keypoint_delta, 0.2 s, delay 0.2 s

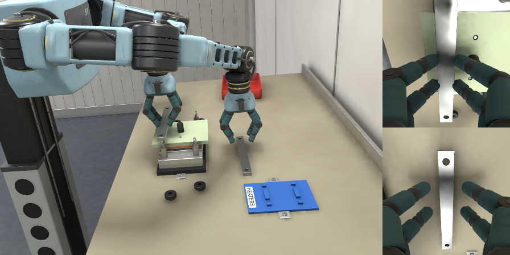R 95 486 962, 0 100 0, 100 0 -2, 37, tips 18 -26 131, 19 26 131, -19 27 131, -19 -26 131. L -114 419 963, 0 100 0, 100 0 -4, 16, tips 19 16 130, 19 -16 130, -19 -16 130, -19 16 130. Base. Camera 530, -4 42 91, 100 9 0

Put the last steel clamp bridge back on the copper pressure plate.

R500504491495501500504501500t500500500i500499500m500500500r500500500 L500500501485501500515501499t500485493i500525488m500525488r500475488 B500500500
